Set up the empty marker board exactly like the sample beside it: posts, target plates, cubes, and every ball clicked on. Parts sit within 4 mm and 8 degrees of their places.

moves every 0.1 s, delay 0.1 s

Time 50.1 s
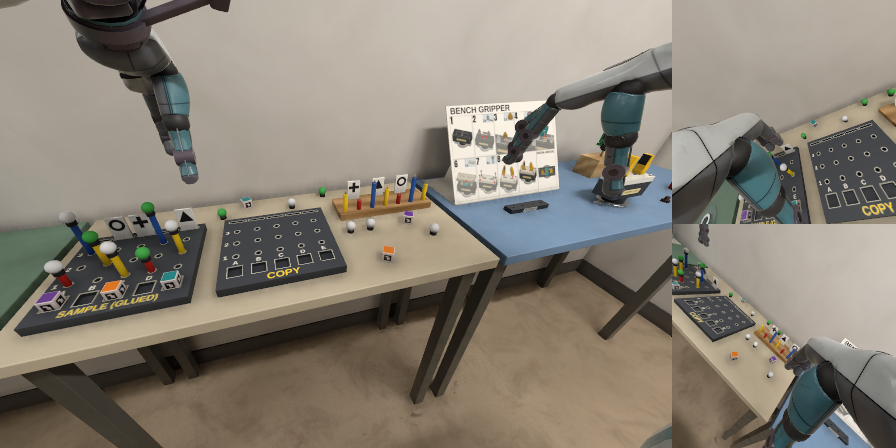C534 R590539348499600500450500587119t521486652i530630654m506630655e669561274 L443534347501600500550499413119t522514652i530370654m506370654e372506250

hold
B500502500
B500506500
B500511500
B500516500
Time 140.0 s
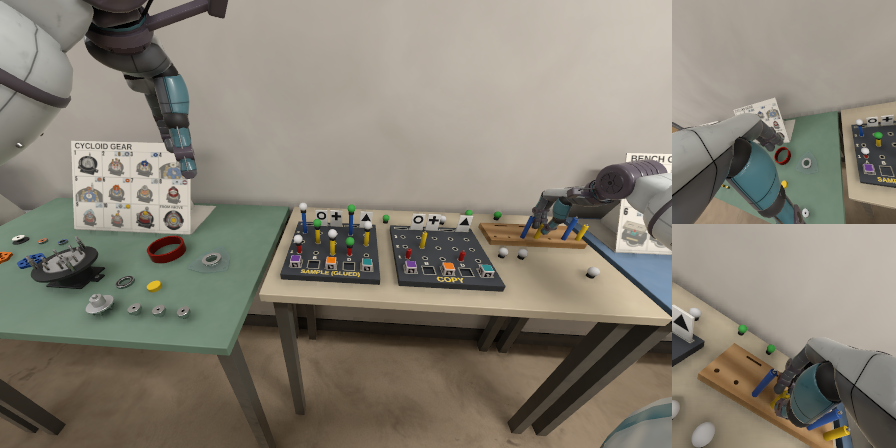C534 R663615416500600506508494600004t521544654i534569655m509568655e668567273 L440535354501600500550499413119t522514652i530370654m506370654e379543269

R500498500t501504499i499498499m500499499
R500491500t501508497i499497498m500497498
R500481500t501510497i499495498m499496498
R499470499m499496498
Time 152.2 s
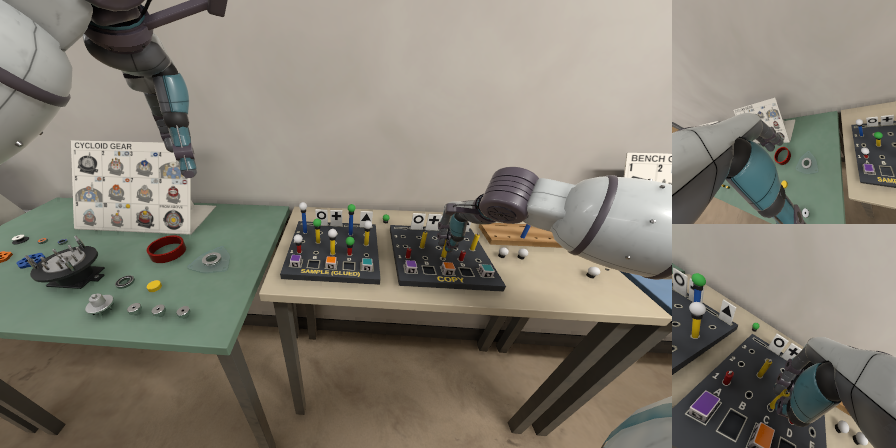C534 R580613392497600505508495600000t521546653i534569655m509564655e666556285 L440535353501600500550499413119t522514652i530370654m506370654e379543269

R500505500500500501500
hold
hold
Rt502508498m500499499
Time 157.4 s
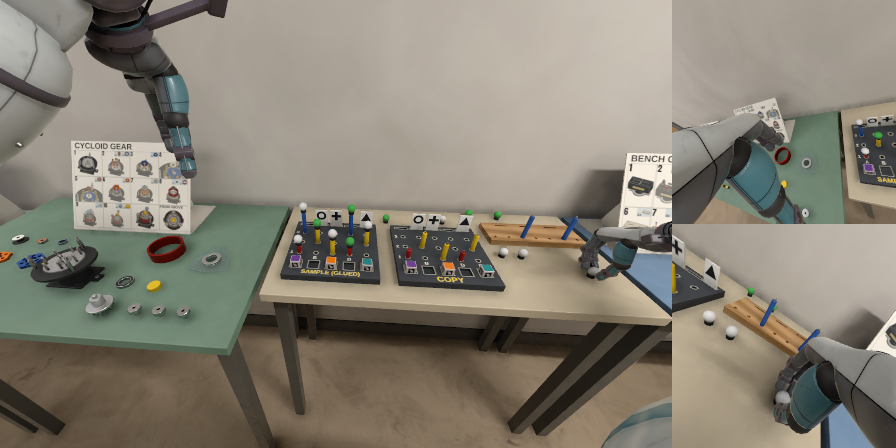C534 R678624379499600500508500600017t522539652i534576655m509577654e670578240 L440535353501600500550499413119t522514652i530370654m506370654e378543269

R473479503t500506499i500496499m500496499
R459480504t500507499
R451483506t501508498i499495499
R449487507t501509498m500495498
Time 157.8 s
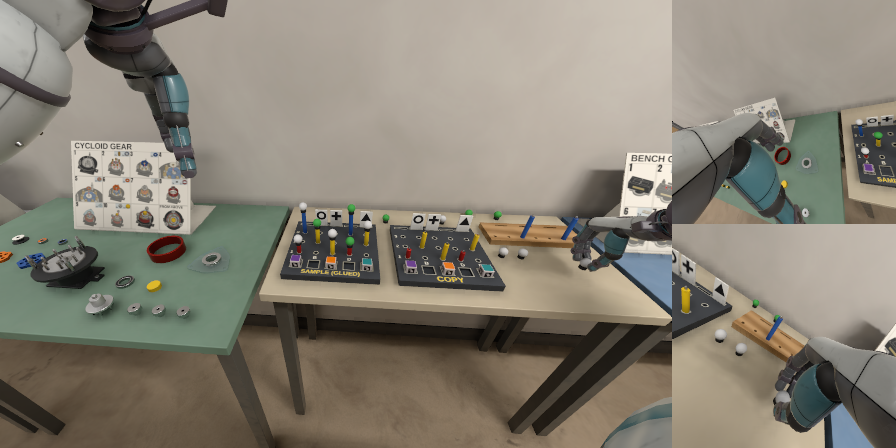C534 R665616381500600500508500600016t521539653i534576654m509576654e671575242 L440535353501600500550499413119t522514652i530370654m506370654e379543269

R448489507t501510497i499495498
R448490506
R448489506e501490519
R448490505
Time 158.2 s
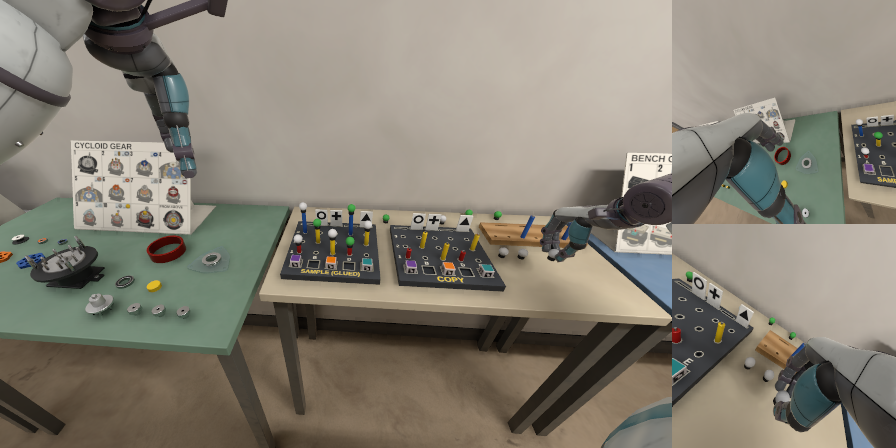C534 R640610384500600500508500600016t522540653i534575654m509576654e671573249 L440535353501600500550499413119t522514652i530370654m506370654e379543269

R447490506
R448490506
R448490506
R448490506e497484532
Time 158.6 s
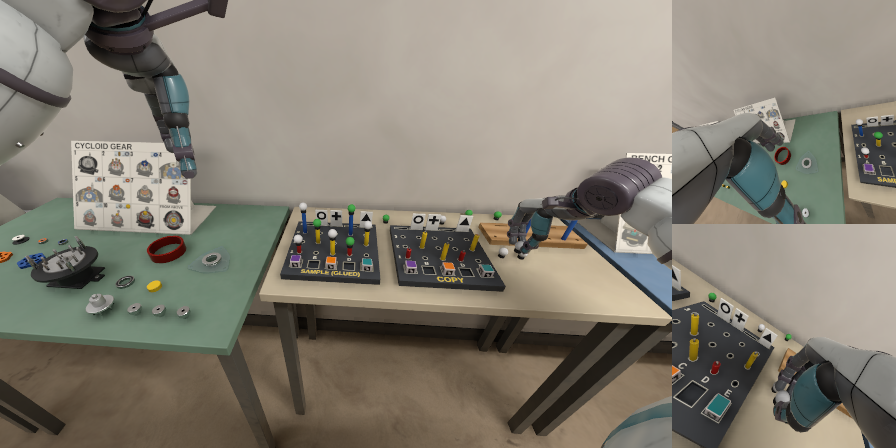C534 R620607386500600500508500600016t522540653i534575654m509576654e670569260 L440535354501600500550499413119t522514652i530370654m506370654e379543269

R448489506
R448489506
R448489507500500501500
R448490506
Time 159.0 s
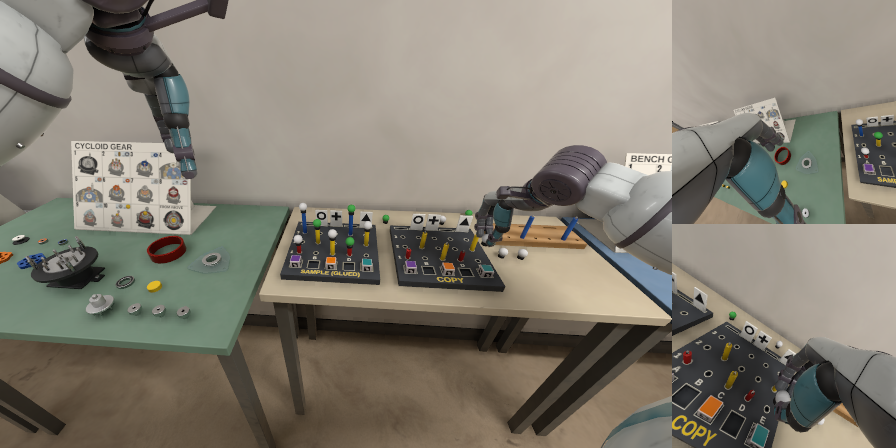C534 R597602389500600500508500600016t522540653i534575654m509576654e668562276 L440535354501600500550499413119t522514652i530370654m506370654e379543269

R448491506
R448491506
R447495506
R447500506
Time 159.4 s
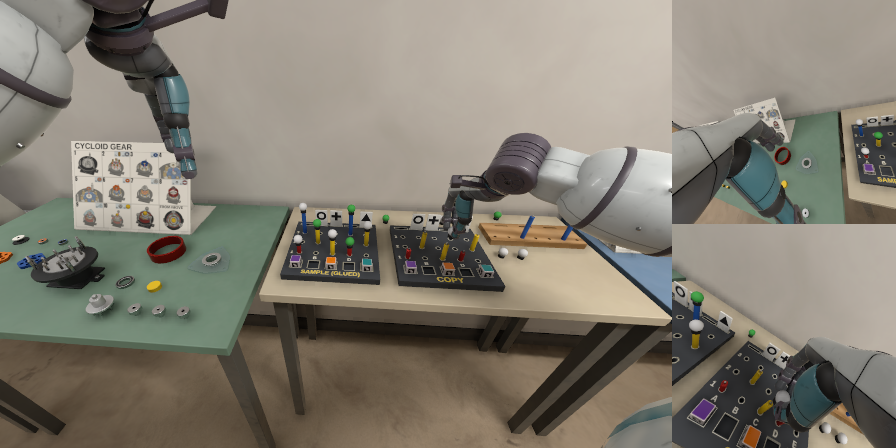C534 R574598392499600500508500600016t522540653i534575654m509576654e661550295 L440535354501600500550499413119t522514652i530370654m506370654e379543269

R453511506
R461521505
R477525502
R491523500
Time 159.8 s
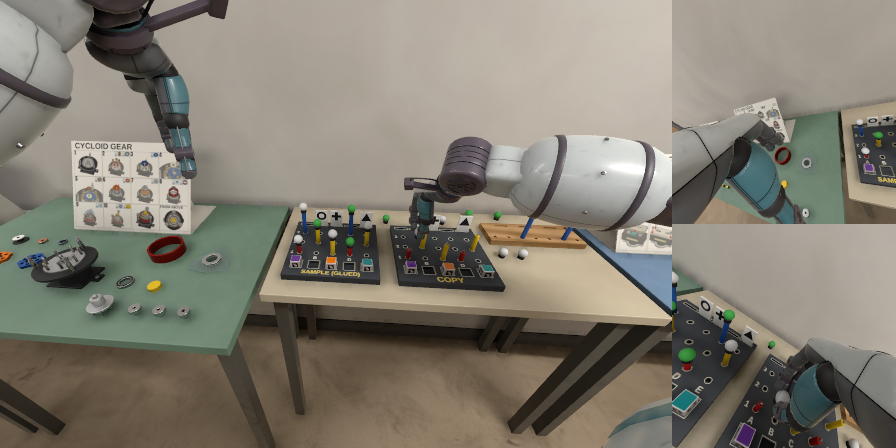C534 R555604394500600500508500600016t522540653i534575654m509576654e653540309 L440535354501600500550499413119t522514652i530370654m506370654e379543269

R499513499
R501504499
hold
hold
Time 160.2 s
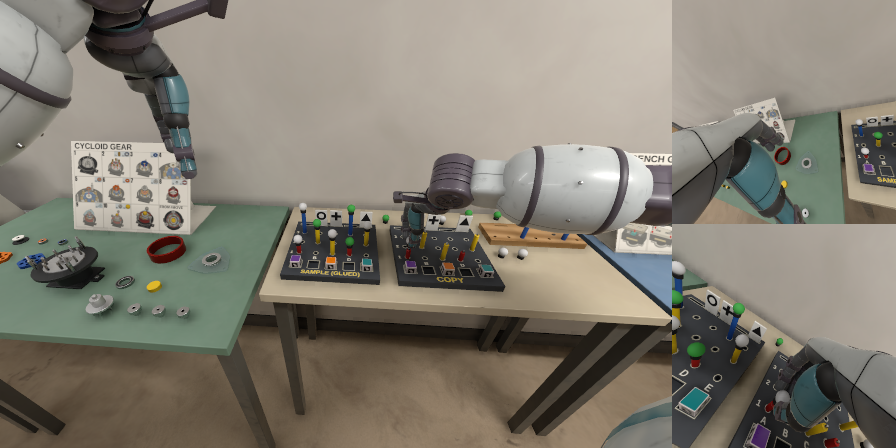C534 R554609394499600500508500600016t522540653i534575654m509576654e652540309 L440535354501600500550499413119t522514652i530370654m506370654e378543269

R500500501
R500503501
R500505500
R500505500
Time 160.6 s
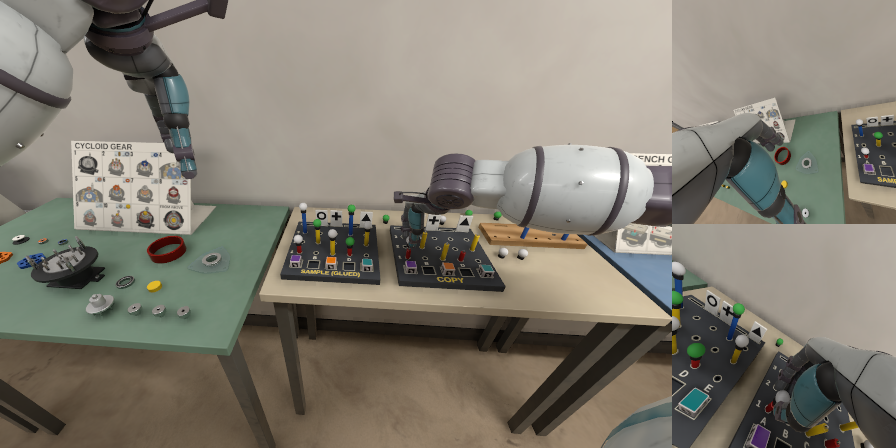C534 R554610394499600500508500600016t522540653i534575654m509576654e652540309 L440535354501600500550499413119t522514652i530370654m506370654e379543269

R500505500
R500504500m499494497
R500503500
R500502500
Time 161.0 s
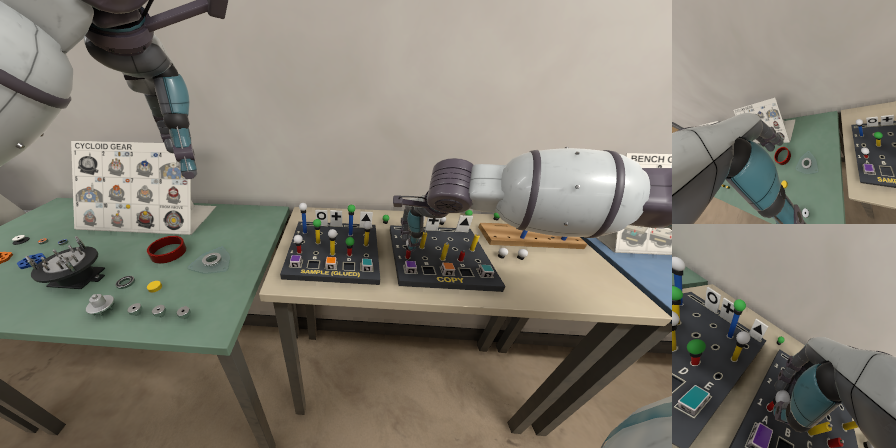C534 R554612394499600500508500600016t522540653i534575654m509576654e652540310 L440535354501600500550499413119t522514652i530370654m506370654e379543269

hold
hold
hold
R500504500t502519494i499492498m500491497
R500509500t503531488i498486495m499485493
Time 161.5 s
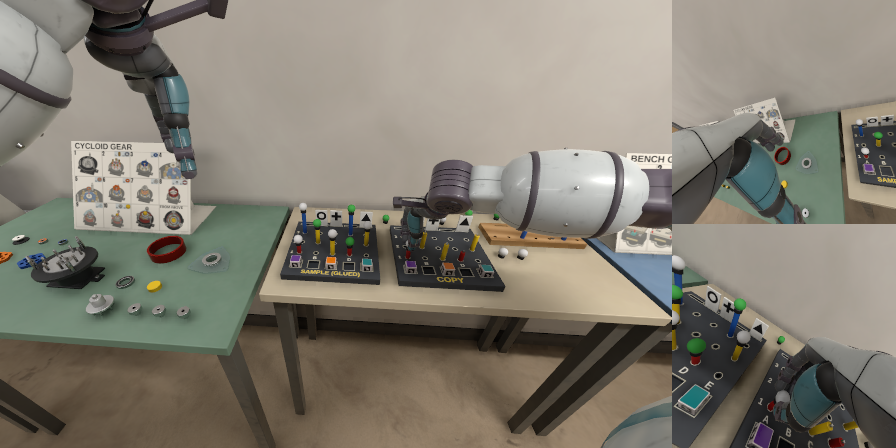C534 R554612394499600500508500600015t522540653i534575654m508575654e652540310 L440535354501600500550499413119t522514652i530370654m506370654e379543269

R501511500t504534486i497484494m499484492
R501513500i497484494m499483492
R501513501
R502512501t503525491i498487496m500488496
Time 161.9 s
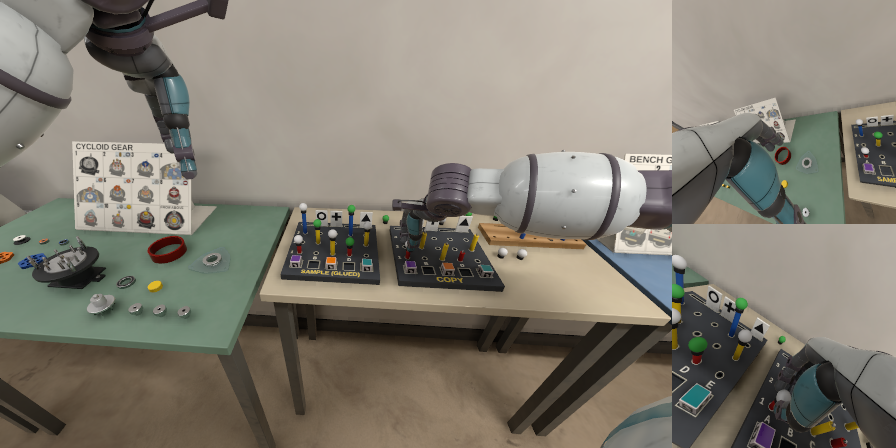C534 R554613395499600501507499600013t522541652i534574654m508575653e652540311 L440535354501600500550500413119t522514652i530370654m506370654e379543269

R502507501t501509498i499496499m500496499
R502502501t500499500i499500500m500500499
R501501501i499501500m500500499
Rt500500499m500501500
